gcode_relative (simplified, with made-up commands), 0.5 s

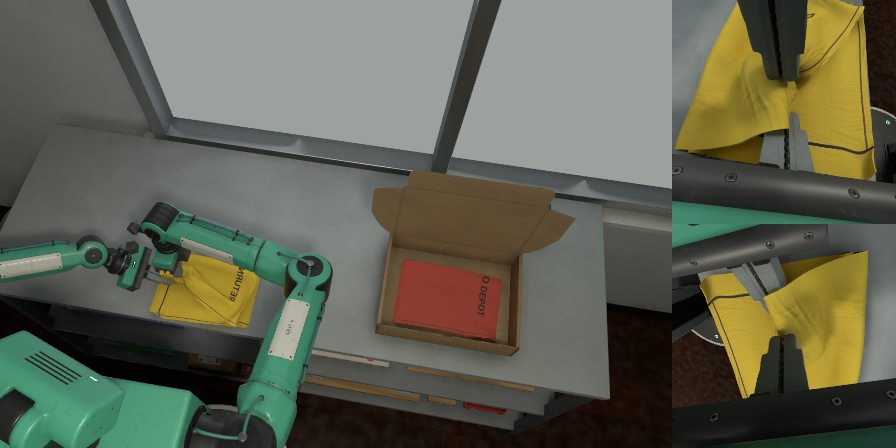R 501 81 75, -20 1 -98, 98 0 -20, 2. L 490 114 29, 1 -77 -64, -100 -1 -1, 2. Base. Camera 9 -415 1457, 45 7 -89, 16 -99 0

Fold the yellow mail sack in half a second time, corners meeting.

T1 G91 G1 X0.0 Y-0.1 Z0.0 A0.4 B0.0 C0.0 S18.5
T2 G91 G1 X0.0 Y0.0 Z0.0 A0.0 B0.0 C0.0 S0.2
